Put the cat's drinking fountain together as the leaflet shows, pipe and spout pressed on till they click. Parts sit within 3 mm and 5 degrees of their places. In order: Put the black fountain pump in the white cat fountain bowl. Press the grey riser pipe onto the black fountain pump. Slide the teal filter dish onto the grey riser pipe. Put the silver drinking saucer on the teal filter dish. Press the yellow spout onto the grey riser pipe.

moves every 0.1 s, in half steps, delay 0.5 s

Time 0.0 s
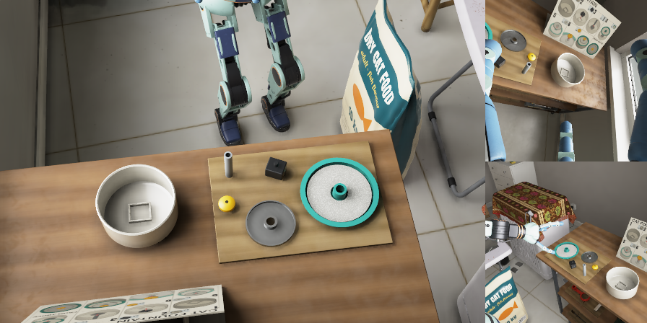C559 R486787528488549414401488507142t500418647i571541647m429541647e513726661

hold
B502498500
B508492500
B515485500
B522478500
B528473500
B531469500
B532468501
B532469501
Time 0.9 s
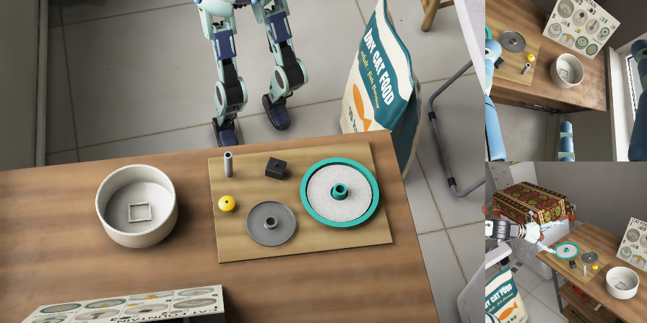C559 R484787525488549414401488507142t500418647i571541647m429541647e511726657

B530471500
B525475500
B519481500
B512488500
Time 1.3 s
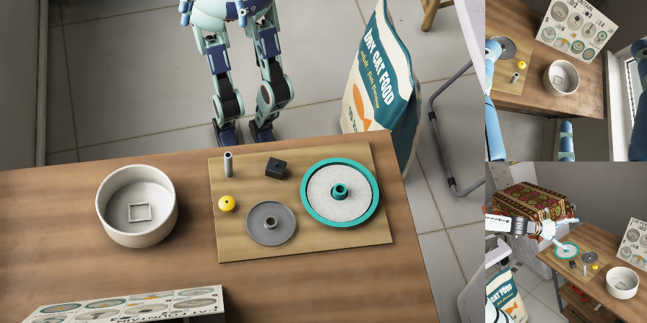C559 R477787507488549414401488507142t500418647i571541647m429541647e503726639

hold
hold
hold
hold
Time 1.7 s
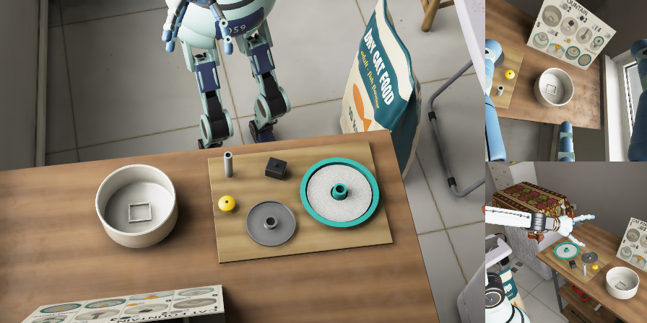C559 R470788492488549414401488507142t500418647i571541647m429541647e497726625

hold
hold
hold
hold
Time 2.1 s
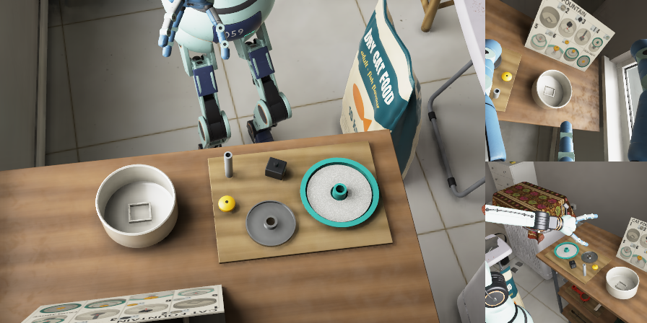C559 R470787491488549414401488507142t500418647i571541647m429541647e497726623

R509516497504496501500t500512500i490494500m510494500
R518536496508492503500
R531558495514488506500t500511499i491495499m509495499
R541576493520486506500t500507499i491495499m509495499
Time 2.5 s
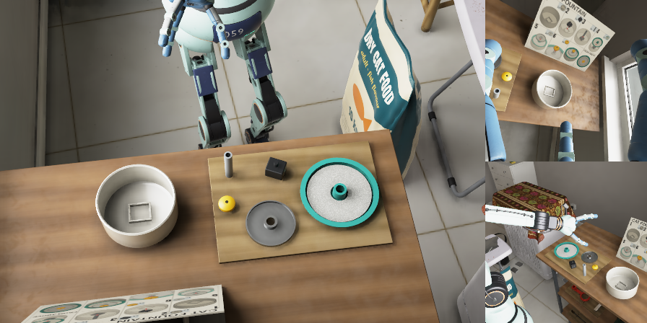C559 R470787491488549414401488507142t500418647i571541647m429541647e496726623

R548588492523482506500t500506500i490495500m510495500
R550594491524480507500t500505500i489494500m510494500
R550596491524480507500t500506500i489494500m511494500
R552596491524480507500t500507500i490494500m510494500
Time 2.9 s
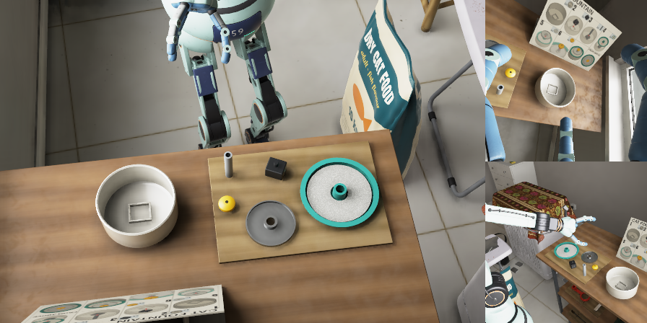C559 R474795490491554416401485500124t500430647i561535647m439535647e495725620

R551592492524480507500t500508500i490494500m510494500
R551592492524480507500t500508500i491494500m509494500
R552594491524480507500t500509500i496497500m504497500
R554594489524480507500t500509500i496498500m504498500
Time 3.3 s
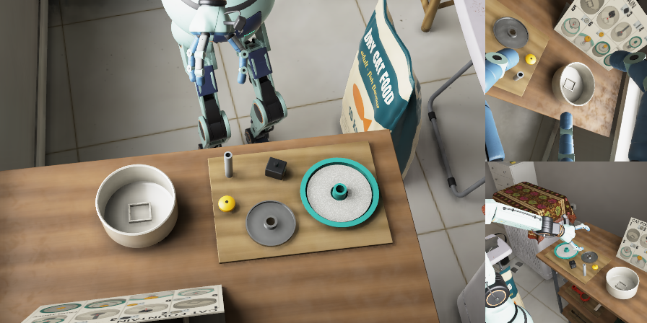C559 R485816488499568426403481484101t500438647i549528647m451528647e492725606

R552594491524480507500t500510500i498499500
R552592491524482507500t500503500i493496499m507497499
R552592491524482507500t500511498i483490496m517490496
R554594489524480507500t500503500i496498500m504498500
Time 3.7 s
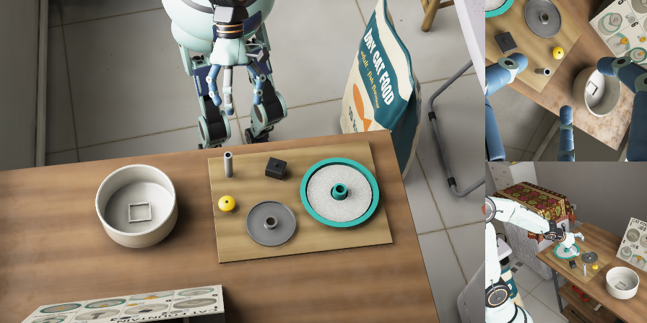C559 R496837487505580440408479466078t500448647i538522647m461522647e492728587

R550586491520482506500i505503501m495503501
R544574493517484506500
R530552496513488504500
R518534499507492501500t500499500
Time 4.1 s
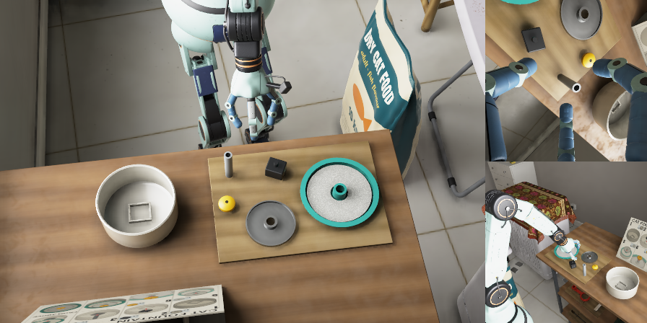C559 R508859485507590457416482449061t500457646i531518646m469518646e496736568

R507514499
hold
R500500500500500500500
hold
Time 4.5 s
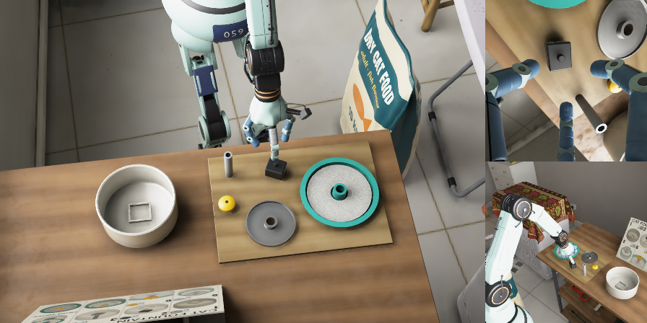C559 R517875484507595470423486438066t500459647i535520647m465521647e502747554

hold
R501512493514500503500
R504524484528500506500
R504530479532500507500
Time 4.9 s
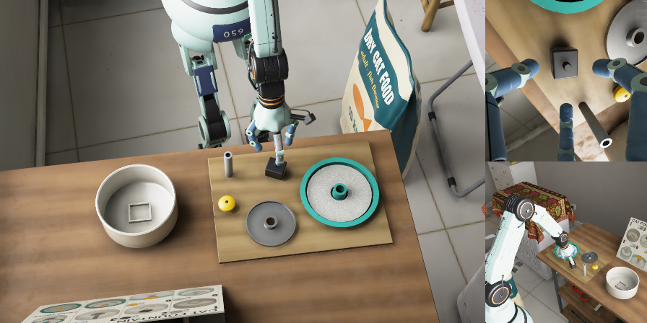C559 R518877484507595471424486436068t500458646i536521647m464521647e503748552

R503534480532500507500
R502538487523500506500
R501542493514500503500
R501538496
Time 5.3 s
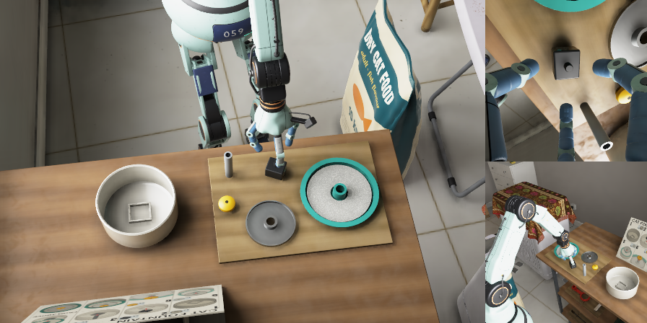C559 R518880482505598481424491435068t500458646i536521647m464521647e503752548

R500528497
R500516500
hold
hold
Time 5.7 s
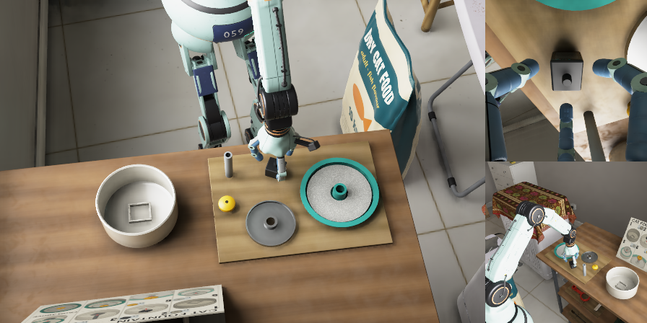C559 R519888480500600499425500434068t500458646i536521647m464521647e506763539

hold
Rt500512500i490494500m510494500
hold
Rt500512500i490494500m510494500
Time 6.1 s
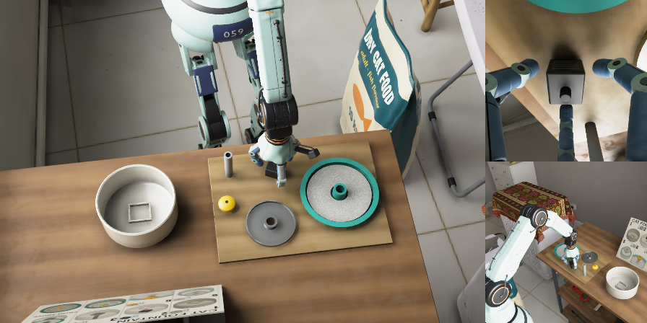C559 R519892479500600500425500434068t500458646i536521647m464521647e506766537

Rt500501500i498499500m502499500
Rt500504499i494497498m506497498
Rt500509497i489493496m511494496
Rt500511496i486492494m513492494
Rm512493495
